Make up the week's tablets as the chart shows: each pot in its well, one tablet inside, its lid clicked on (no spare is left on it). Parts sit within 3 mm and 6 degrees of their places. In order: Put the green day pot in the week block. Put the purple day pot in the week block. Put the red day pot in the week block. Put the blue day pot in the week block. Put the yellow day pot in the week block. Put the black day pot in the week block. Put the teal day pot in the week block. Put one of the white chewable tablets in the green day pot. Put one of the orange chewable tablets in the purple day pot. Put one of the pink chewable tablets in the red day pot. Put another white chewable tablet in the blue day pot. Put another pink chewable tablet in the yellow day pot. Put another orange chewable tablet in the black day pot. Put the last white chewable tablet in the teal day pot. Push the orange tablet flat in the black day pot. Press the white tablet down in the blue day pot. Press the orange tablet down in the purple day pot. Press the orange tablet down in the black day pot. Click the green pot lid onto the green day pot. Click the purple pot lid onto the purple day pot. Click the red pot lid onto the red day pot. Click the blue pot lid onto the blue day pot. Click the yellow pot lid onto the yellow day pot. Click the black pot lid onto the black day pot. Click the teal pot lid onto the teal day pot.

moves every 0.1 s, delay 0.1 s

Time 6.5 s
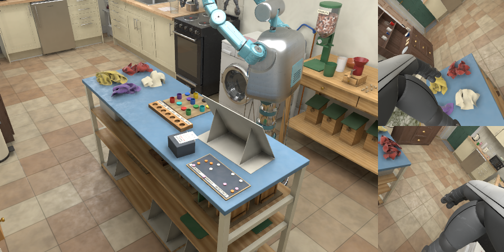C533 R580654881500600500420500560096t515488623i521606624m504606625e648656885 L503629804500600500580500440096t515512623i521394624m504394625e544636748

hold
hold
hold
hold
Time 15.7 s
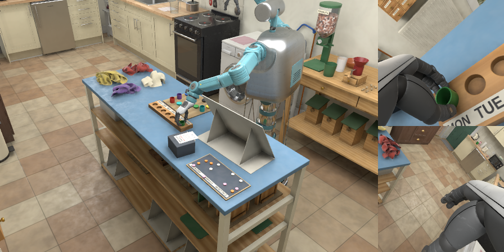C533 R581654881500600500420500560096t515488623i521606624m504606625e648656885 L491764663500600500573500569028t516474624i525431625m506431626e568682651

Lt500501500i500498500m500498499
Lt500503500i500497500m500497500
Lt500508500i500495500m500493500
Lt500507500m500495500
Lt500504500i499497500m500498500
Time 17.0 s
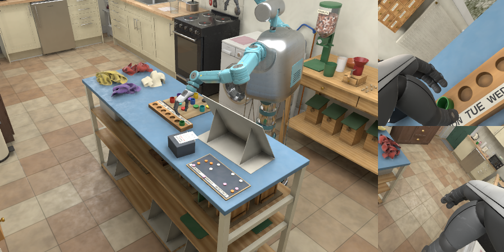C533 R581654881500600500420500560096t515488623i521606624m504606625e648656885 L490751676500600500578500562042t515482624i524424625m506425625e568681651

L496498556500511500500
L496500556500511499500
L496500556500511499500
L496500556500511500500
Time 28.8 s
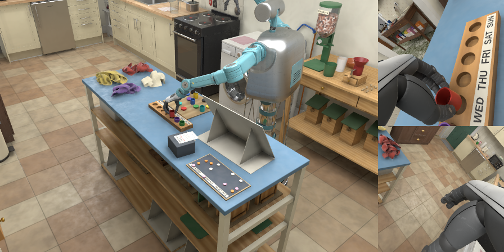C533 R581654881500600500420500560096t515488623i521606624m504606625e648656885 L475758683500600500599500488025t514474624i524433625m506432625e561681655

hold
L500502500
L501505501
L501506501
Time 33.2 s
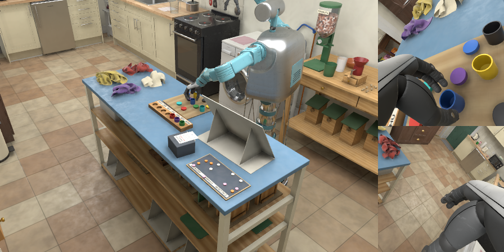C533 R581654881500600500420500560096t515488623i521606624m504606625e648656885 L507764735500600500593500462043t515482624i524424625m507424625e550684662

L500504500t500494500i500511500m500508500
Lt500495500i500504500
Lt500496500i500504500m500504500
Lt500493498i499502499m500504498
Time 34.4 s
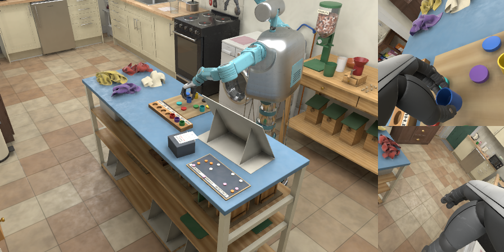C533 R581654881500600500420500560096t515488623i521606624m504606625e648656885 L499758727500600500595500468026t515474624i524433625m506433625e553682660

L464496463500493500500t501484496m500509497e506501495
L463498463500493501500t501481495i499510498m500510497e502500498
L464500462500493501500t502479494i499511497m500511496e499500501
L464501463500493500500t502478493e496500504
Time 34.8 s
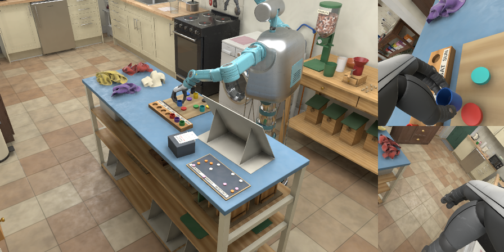C533 R581653881500600500420500560096t515488623i521606624m504606625e648656885 L484757711500600500597500477026t515475624i524434625m507434625e556682658

L465501465500493500500m499511496e493501505
L468501468500494501500t502479494e492502506
L476503475499496501500
L484503484499497501500
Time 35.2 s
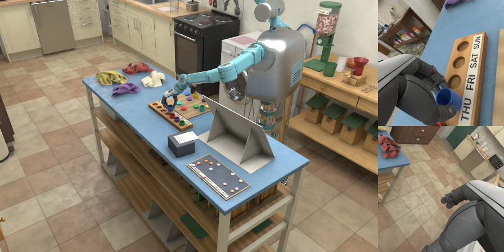C533 R581654881500600500420500560096t515488623i521606624m504606625e648656885 L470757696500600501599500486025t515474624i525434625m506434625e554683659

L492502492t502481494i498509497m500510496
L498501497500499500500t502481495m500509497
Li498509498
hold
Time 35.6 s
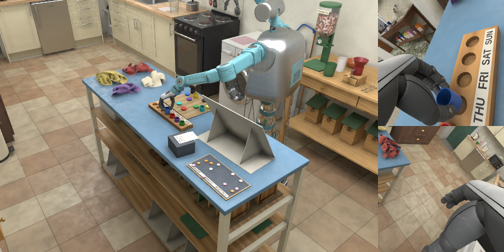C533 R581654881500600500420500560096t515488623i521606624m504606625e648656885 L467758693500600500599500488025t515474624i524434625m506434625e552683661

hold
L500502501t502484496i499508498m500508497
L501504501t501488497i499506498m500506498
L501506501
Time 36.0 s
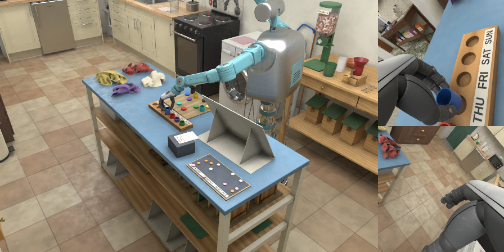C533 R581654881500600500420500560096t515488623i521606624m504606625e648656885 L467759693500600500599500488026t515475624i524434625m506433625e552683661

L500506500t501488497
L500506500
L500506500t502486497m500507498
L500506500
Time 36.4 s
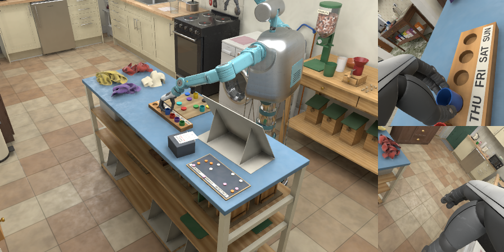C533 R581654881500600500420500560096t515488623i521606624m504606625e648656885 L467761694500600500599500488026t515475624i524434625m507433625e551683661

L500506500
L500505500t501487497
L500504500t500494499i499503500m500503499
L500504500t499500500i500499500m500499500
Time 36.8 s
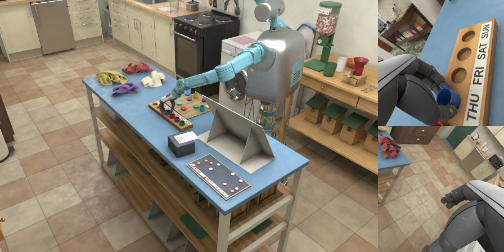C533 R581654881500600500420500560096t515488623i521606624m504606625e648656885 L467763693500600500599500488026t516475624i524433625m507433626e550684662

Lt500501500
Lt500501500i500498500m500498500
Lt500502500i500498500m500498500
Lt500503500i500497500m500497500
Lt500506500i500494500m500493500
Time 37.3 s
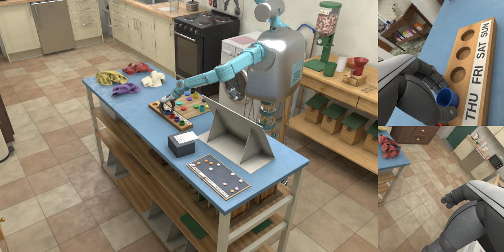C533 R581654881500600500420500560096t515488623i521606624m504606625e648656885 L467764694500600500599500488032t515478624i524431625m507431626e550684662

Lt500504500
Li500496500
L500499500
L501492501500501500500
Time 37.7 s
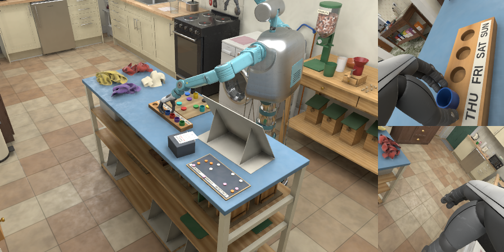C533 R581654881500600500420500560096t515488623i521606624m504606625e648656885 L467764694500600500599500488042t515482624i524425625m507424626e550684662

L502484504
L509477513500504500500
L518475524500508500500
L525482534500511500500
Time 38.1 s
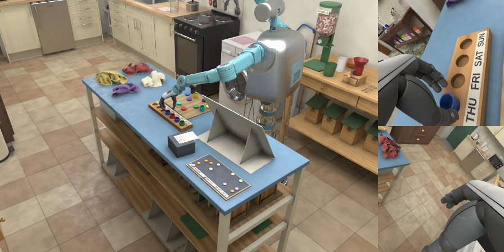C533 R581654881500600500420500560096t515488623i521606624m504606625e648656885 L470757697500600500599500484042t515482624i524425625m507424626e552683660

L529493539500513500500
L531499542500514499500
L532500542500514499500
L532500543501514500500
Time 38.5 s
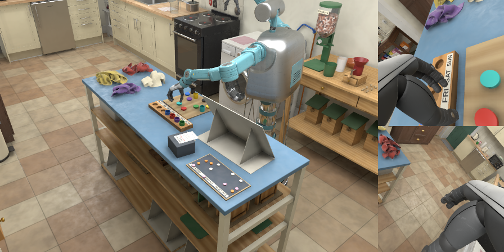C533 R581654881500600500420500560096t515488623i521606624m504606625e648656885 L482754714500600500594500465042t515482624i524425625m507424626e555682658

L531500542501514500500
L531500542500514499500
L531500543500514499500
L531501543500513500500
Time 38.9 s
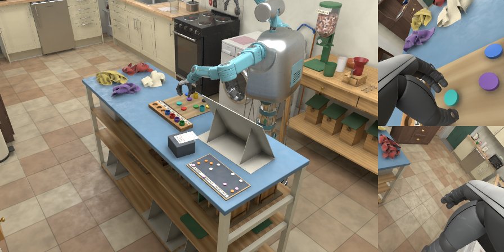C533 R581654881500600500420500560096t515488623i521606624m504606625e648656885 L495753733500600500585500447042t515482624i524425625m507424626e553682660

L531501541500513500500
L530503540500513499500
L527507537500512499500
L519511526501509500500e484503515
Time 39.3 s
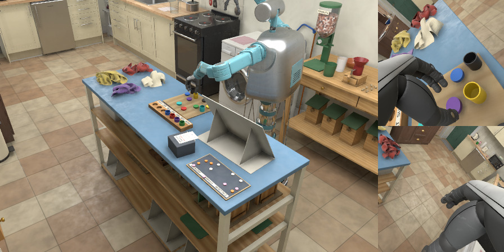C533 R581654881500600500420500560096t515488623i521606624m504606625e648656885 L508754750500600500573500432042t515482624i524425625m507424626e546684666

L511513513501505500500
L504508505
hold
hold
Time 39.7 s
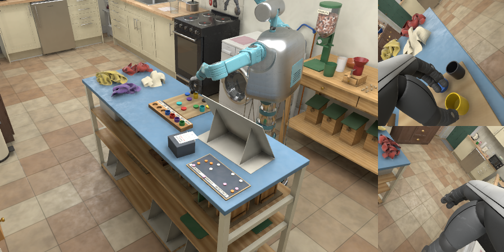C533 R581654881500600500420500560096t515488623i521606624m504606625e648656885 L512759756500600500568500427042t515482624i524425625m507424626e541685670

hold
hold
L500507500
L500513500
L500514500
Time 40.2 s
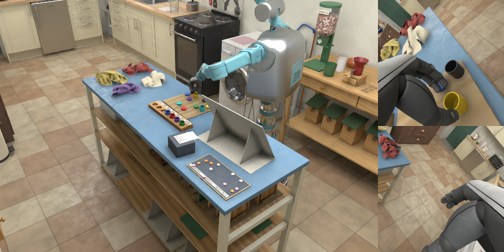C533 R581654881500600500420500560096t515488623i521606624m504606625e648656885 L512761756500600500568500427042t515482624i524425625m507424626e541685671

L501513499t500496500i500503500m500504499
L501509500t500494500i500508500m500509499
L500504500t500494500i500510500m500506500
Lt500495500i500505500m500505500
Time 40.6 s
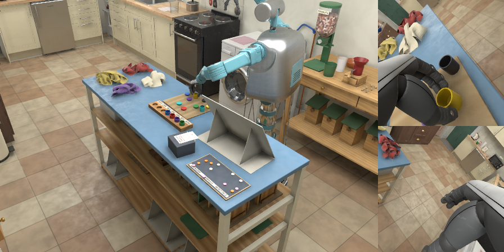C533 R581654881500600500420500560096t515488623i521606624m504606625e648656885 L512765756500600500568500427033t515478624i524430625m507430625e540687672

Lt500496500i500504500m500504500
Lt500493498i499503499m499503499
Lt501486496i499507498m499506498
L500499500t502480494i498509497m499508496
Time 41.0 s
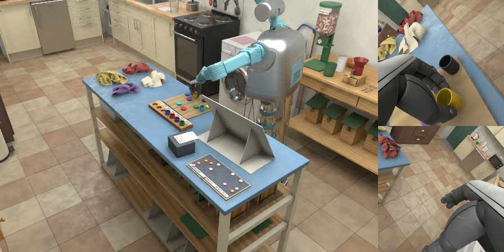C533 R581654881500600500420500560096t515488623i521606624m504606625e648656885 L512765756500600500568500427028t515476624i524433625m506432625e540687672

L498492498m500509496
L494484495500498500500t502480494i499511497m500510496
L484478485499495500500m500510497
L473476474499491500500t501479494i499511497
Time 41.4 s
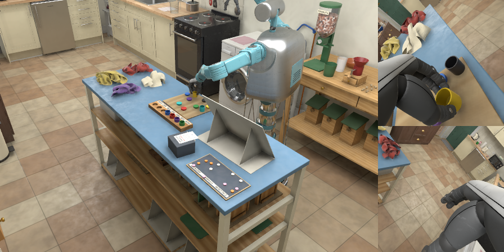C533 R581654881500600500420500560096t515488623i521606624m504606625e648656885 L510761754500600500570500429026t515474624i524434625m506433625e541686670

L465481466500488500500
L460487463500487500500
L459493462500487500500t502479494
L459497462500487500500t503478493i498511497m500511496
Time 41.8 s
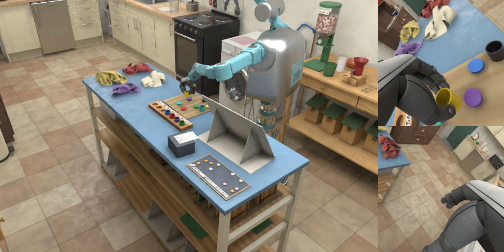C533 R581653881500600500420500560096t515488623i521606624m504606625e648656885 L495753739500600500581500442026t515474624i524434625m506433625e548683664

L459499461500487500500
L459500460500486500500
L458501460500486501500
L459503461499487501500
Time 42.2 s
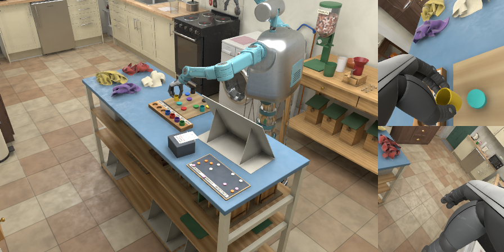C533 R581654881500600500420500560096t515488623i521606624m504606625e648656885 L478753722501600500591500459025t515474624i524434625m507432625e549683663

L460505463499487501500
L463507466500488500500
L473509475500491500500t502479494
L484510485499495501500
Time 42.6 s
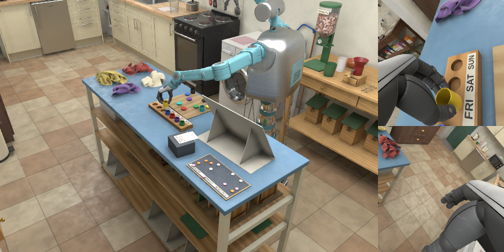C533 R581654881500600500420500560096t515488623i521606624m504606625e648656885 L462755707501600501597499476025t515474624i524434625m507432625e545684666

L493507493499498501500
L498503498500499501500
Lt502480494i498510497m499510496
hold
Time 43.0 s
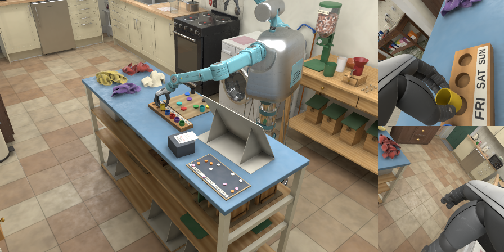C533 R581654881500600500420500560096t515488623i521606624m504606625e648656885 L459758704500600500598500479026t515474624i524434625m507433625e543685668

hold
L501502501
L502504501500500501500
L502506501
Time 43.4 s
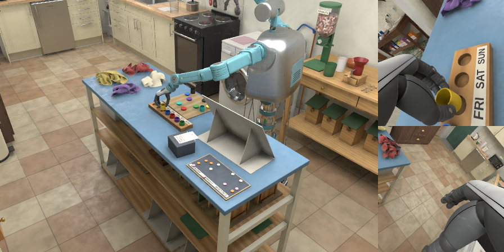C533 R581654881500600500420500560096t515488623i521606624m504606625e648656885 L459759704500600500598500479026t515474624i524434625m506433625e544685668

L501506500500500501500
L500506500
L500506500
L500506500
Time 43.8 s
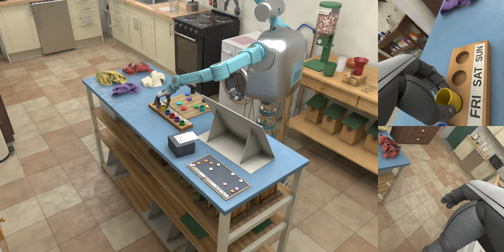C533 R581654881500600500420500560096t515488623i521606624m504606625e648656885 L460761704498600500598502479026t515474624i524434625m506433625e543685668

L500506500
L500505500
L500505500t501487497i499507498m500506498
L500504500t500498500i500501500m500501500
